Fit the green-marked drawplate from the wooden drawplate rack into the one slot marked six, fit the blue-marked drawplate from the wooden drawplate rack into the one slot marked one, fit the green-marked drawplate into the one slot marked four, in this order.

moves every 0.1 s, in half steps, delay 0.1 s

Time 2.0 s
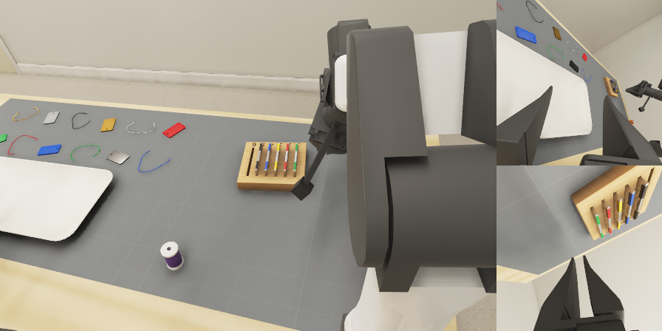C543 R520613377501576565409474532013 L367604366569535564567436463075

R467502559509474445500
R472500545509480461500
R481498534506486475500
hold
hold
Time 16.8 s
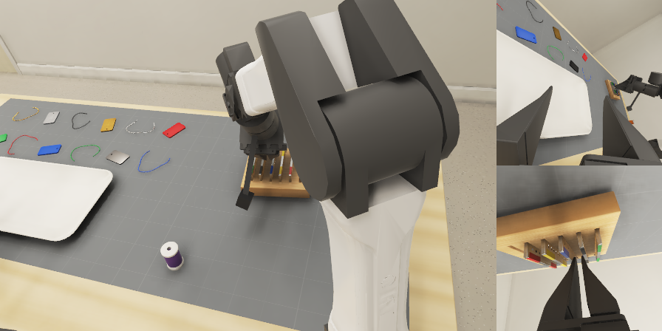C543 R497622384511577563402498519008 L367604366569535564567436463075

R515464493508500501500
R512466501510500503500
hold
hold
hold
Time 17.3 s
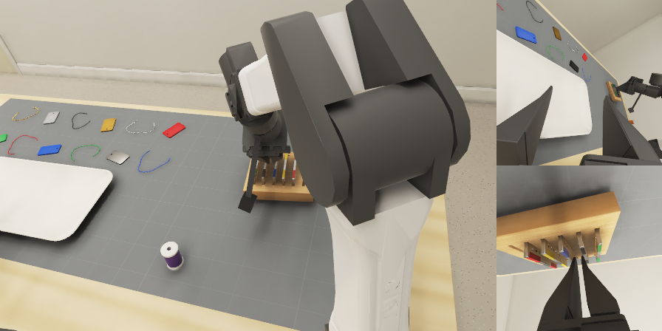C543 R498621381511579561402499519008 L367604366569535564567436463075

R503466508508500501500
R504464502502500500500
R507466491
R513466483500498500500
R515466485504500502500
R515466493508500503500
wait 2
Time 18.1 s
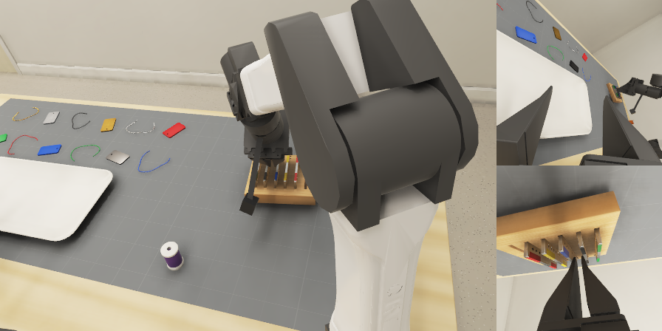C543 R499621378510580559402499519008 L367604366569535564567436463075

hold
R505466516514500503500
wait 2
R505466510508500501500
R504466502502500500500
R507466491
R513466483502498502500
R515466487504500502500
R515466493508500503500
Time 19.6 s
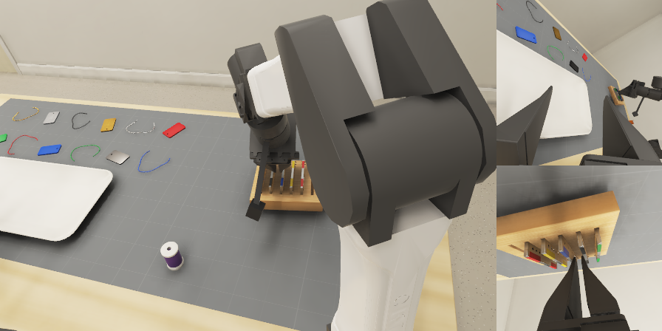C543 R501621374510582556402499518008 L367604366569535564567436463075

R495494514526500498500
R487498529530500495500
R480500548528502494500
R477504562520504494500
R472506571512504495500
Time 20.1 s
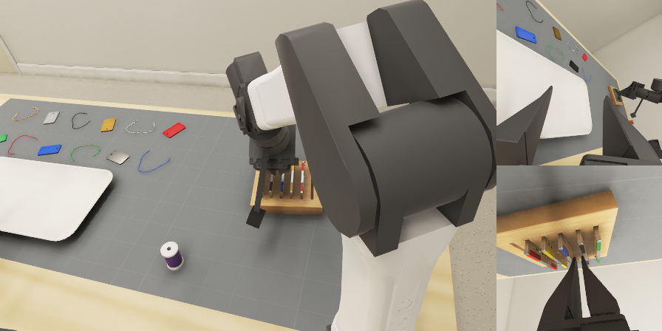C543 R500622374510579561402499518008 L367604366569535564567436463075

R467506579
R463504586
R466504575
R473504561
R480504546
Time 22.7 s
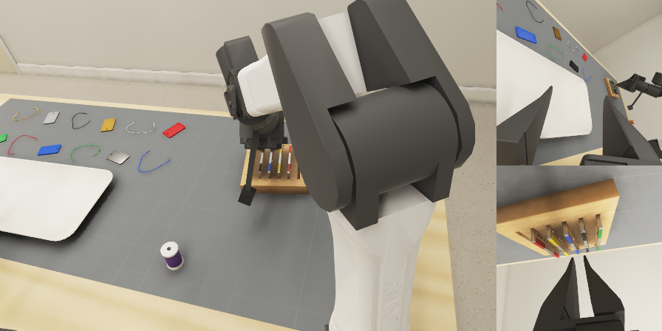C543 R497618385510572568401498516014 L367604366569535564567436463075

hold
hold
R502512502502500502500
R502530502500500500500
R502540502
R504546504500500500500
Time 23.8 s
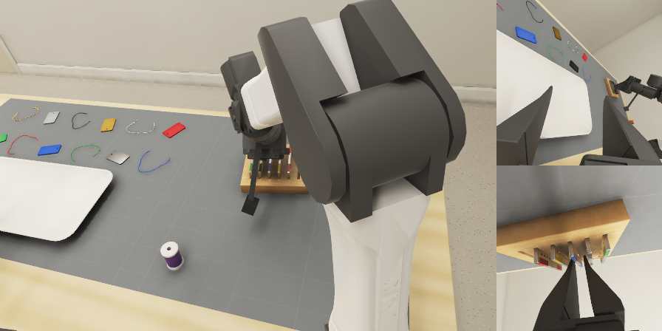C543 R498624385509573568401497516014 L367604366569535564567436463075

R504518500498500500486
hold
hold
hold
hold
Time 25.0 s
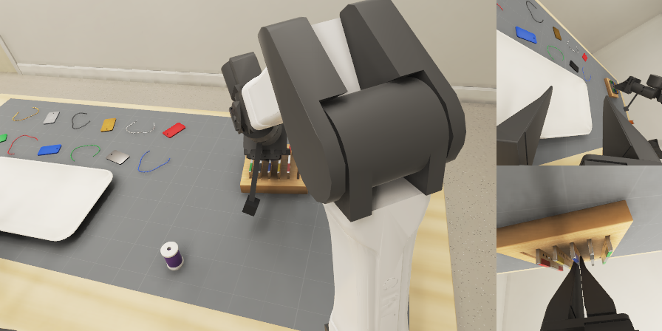C543 R498624385509573568401498516003 L367604366569535564567436463075

R543418462476492496500
R567432458474492496500
R587454460478496498500
R580476477490498499500
R557494491500500500500
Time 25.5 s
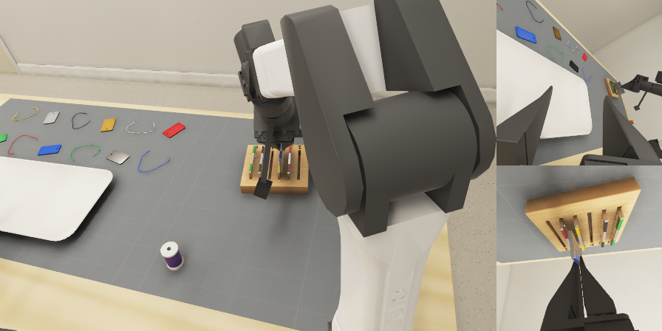C543 R504615382510578561401500515003 L367604366569535564567436463075

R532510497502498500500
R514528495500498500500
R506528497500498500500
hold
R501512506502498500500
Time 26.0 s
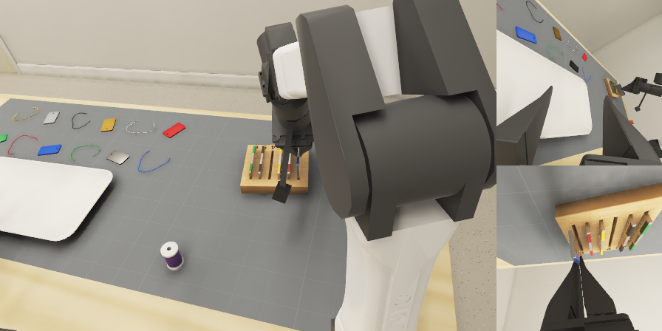C543 R511617379511581558401502517003 L367604366569535564567436463075

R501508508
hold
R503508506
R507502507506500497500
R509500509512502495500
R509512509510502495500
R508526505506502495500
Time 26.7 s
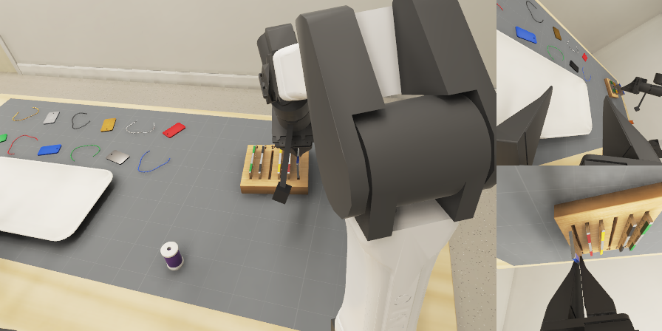C543 R511617379511580559401501516003 L367604366569535564567436463075

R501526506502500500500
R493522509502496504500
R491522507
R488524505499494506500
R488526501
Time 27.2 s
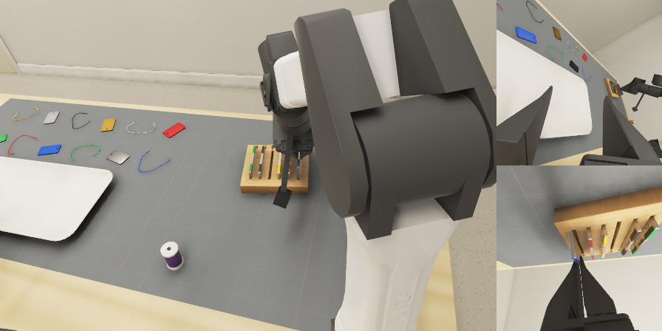C543 R511619380511579560401501517003 L367604366569535564567436463075

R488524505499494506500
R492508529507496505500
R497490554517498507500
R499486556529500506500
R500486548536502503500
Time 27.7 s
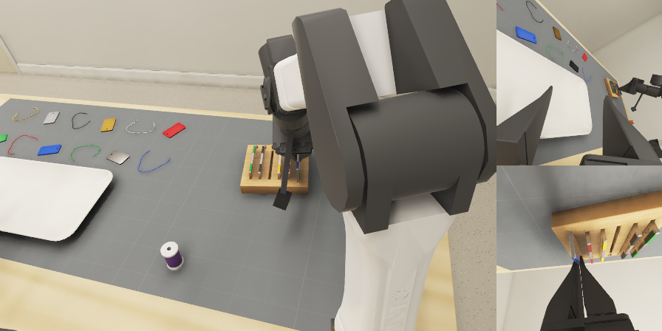C543 R511621380510580560401500516003 L367604366569535564567436463075

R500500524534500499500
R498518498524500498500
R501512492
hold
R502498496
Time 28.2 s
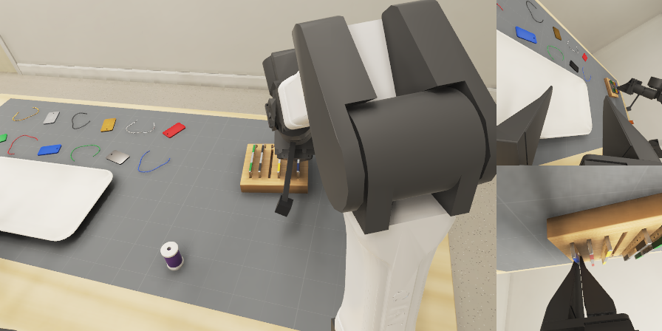C543 R511624383509573568401498516003 L367604366569535564567436463075

hold
R502498498504500496511
R500500500502500498500
R500500502500500500500
R498500502
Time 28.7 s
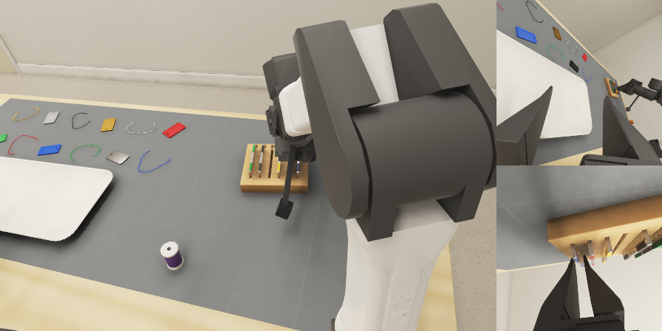C543 R511624382510571570401498516014 L367604366569535564567436463075

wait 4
R498478502
R498460500
R490446501500504500500
R480438504502506498500
R459450510502508498500
R439472511500508498500
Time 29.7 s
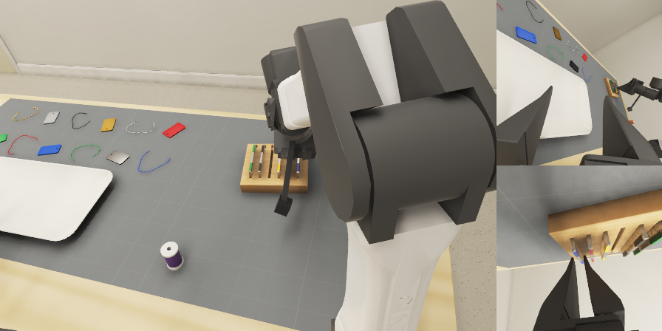C543 R510621382510572568401498517014 L367604366569535564567436463075

R425492511496506498500
R417506511
R415516514492506499500
R415514516494504499500
R424506521500504502500
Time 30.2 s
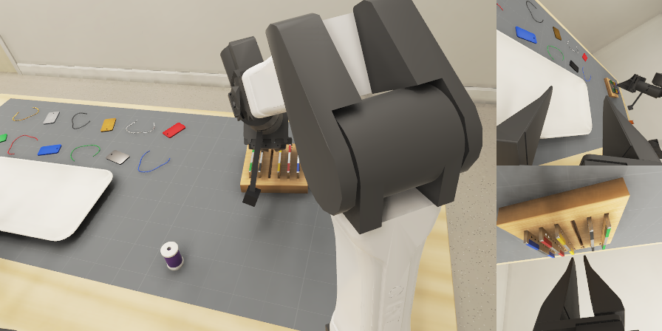C543 R497618385510572569401498516014 L367604366569535564567436463075

R436498528504502504500
R456496526506502503500
hold
hold
hold
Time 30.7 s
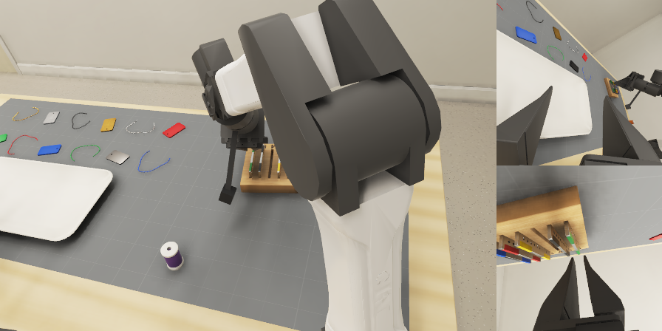C543 R488618388509572569401497515014 L367604366569535564567436463075

R492518501500500502500
R491536491496498502500
R491546489
R493554487
R495558484
R493550487
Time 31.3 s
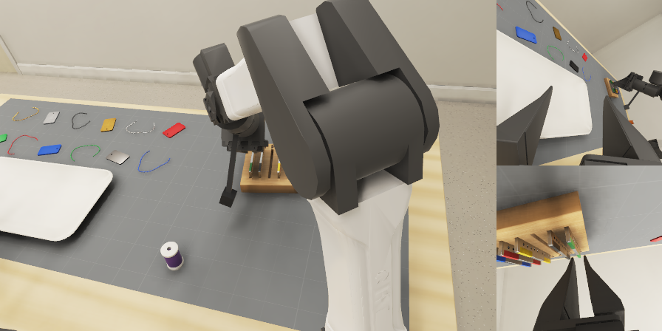C543 R488620387509571570401497515014 L367604366569535564567436463075

hold
hold
R490518497
R490518497498500502486
hold
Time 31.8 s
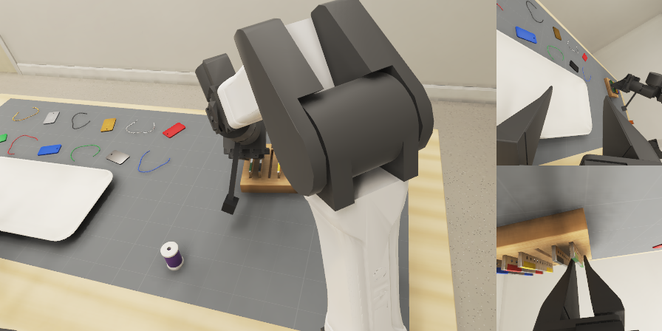C543 R488624387509572569401497515014 L367604366569535564567436463075

R491520493
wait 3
R492492497498500502500
R492468499500500502500
R495452488496498500500
R502440476488498499500
R515424471480496498500
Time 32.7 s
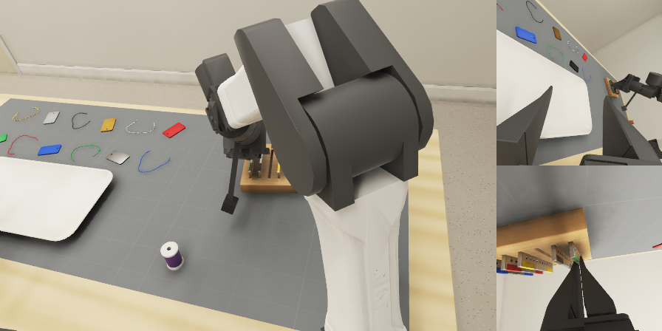C543 R488624386509572568401497516003 L367604366569535564567436463075

R531416469476494496500
R549426468476496498500
R562446470
R561470483492498499500
R545490492500500500500
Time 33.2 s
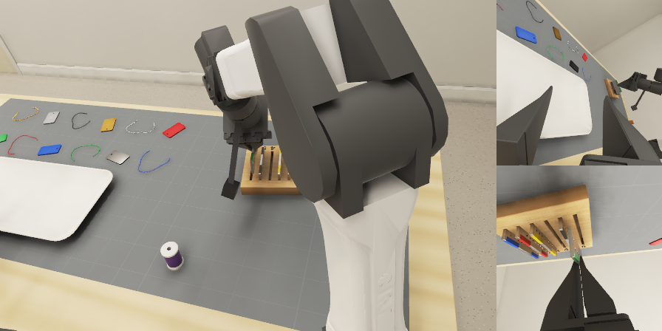C543 R492615384509578562401500515003 L367604366569535564567436463075

R526512496502498500500
R513530493498498500500
R508528495
R504518502
hold
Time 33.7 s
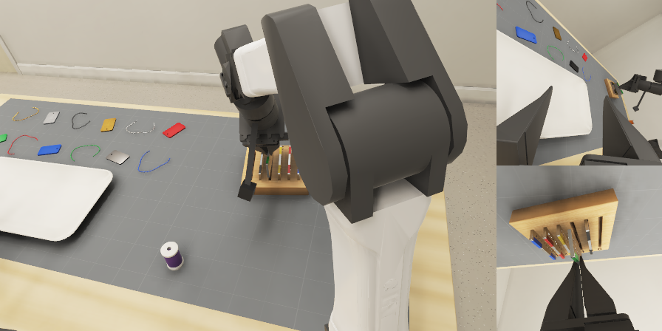C543 R498617381510581558401502515003 L367604366569535564567436463075

hold
R507500507508500499500
R511500507512502497500
R511512507510502495500
R508522505506502495500
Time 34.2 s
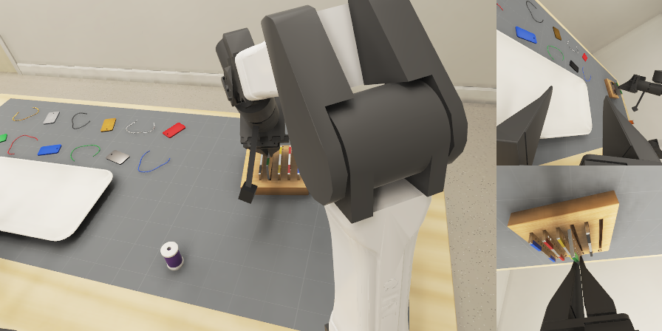C543 R498618381510580559401501515003 L367604366569535564567436463075

R503520508504500500500
R496522502500498502500
R492524499496496504500
R490526497496494504500
R490528497494494505500
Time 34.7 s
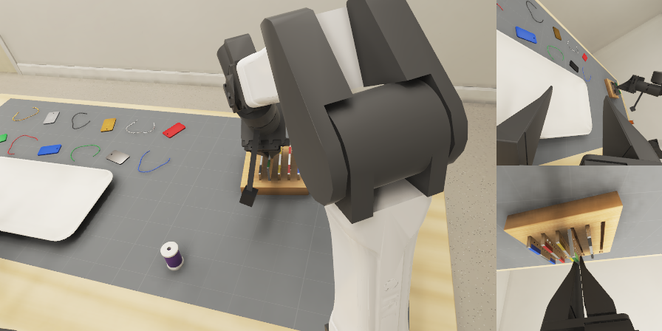C543 R498619382510579561401501516003 L367604366569535564567436463075

R490528501496494504500
R492512529504496504500
R493494555514496505500
R495488559526500504500
R496490551536500503500
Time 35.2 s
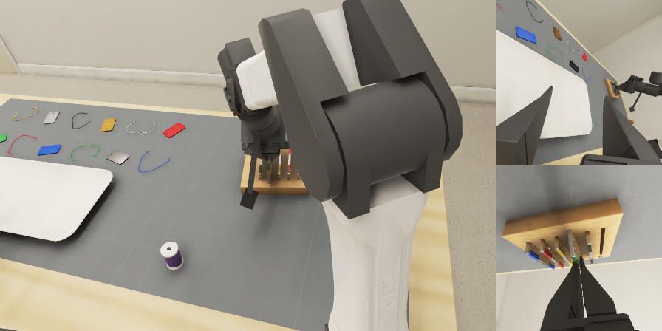C543 R497621382509580560401500515003 L367604366569535564567436463075

R496502526532500499500
R498518498524500498500
R501512492
hold
hold
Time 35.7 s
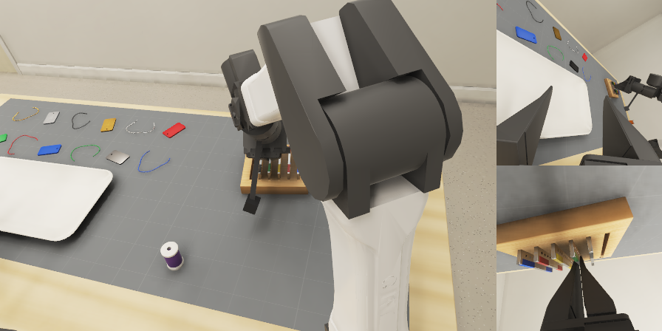C543 R497624385509573568401499515003 L367604366569535564567436463075

hold
R500500498502500498511
R498502500500500500500
hold
R496500500
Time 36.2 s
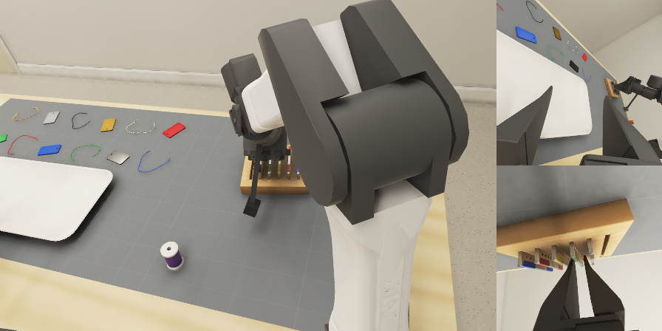C543 R497624385509571569401498515014 L367604366569535564567436463075

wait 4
R498480498
R498460496
R501440484498502498500
R501422468494504497540
R501412444494504497540
R501416418494506497540
R503422397492506497539
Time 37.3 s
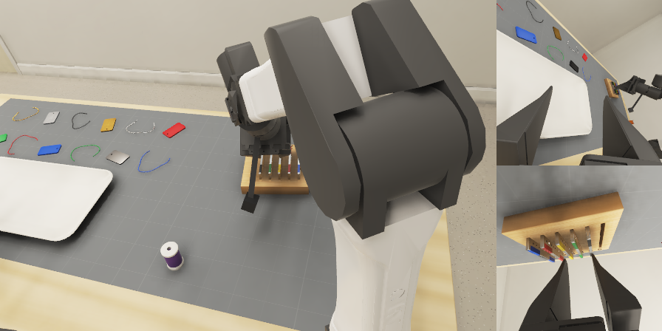C543 R497619382510573567401499515036 L367604366569535564567436463075

R502430389492504497500
R497436400494502499500
R495448418498502500500
R499468438
R502486458
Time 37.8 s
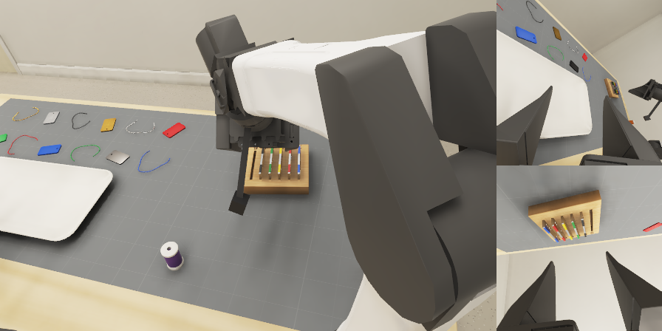C543 R495604370508572569401498514075 L367604366569535564567436463075

hold
hold
hold
R505504486498502498500
R505502488
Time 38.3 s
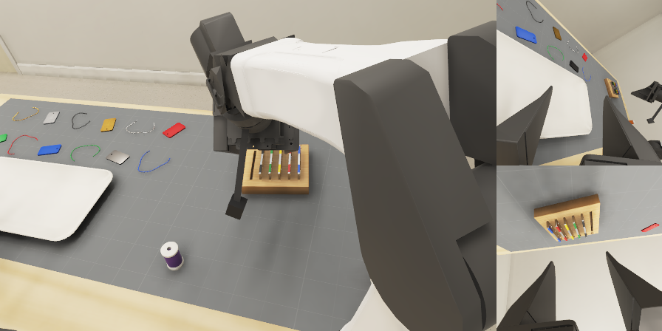C543 R495602366509573568401498515075 L367604366569535564567436463075

hold
hold
hold
hold
hold
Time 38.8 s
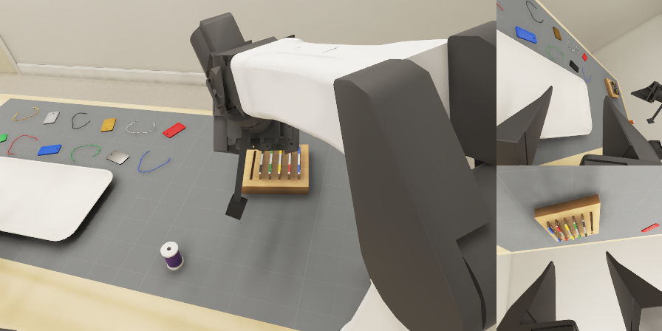C543 R495602366509573568401498515075 L367604366569535564567436463075

hold
hold
hold
hold
hold
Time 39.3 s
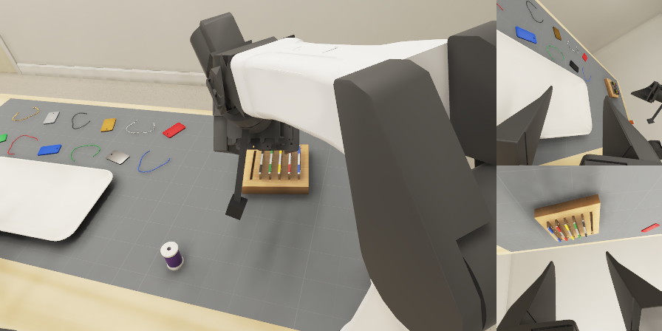C543 R495602366509573568401498515075 L367604366569535564567436463075

done
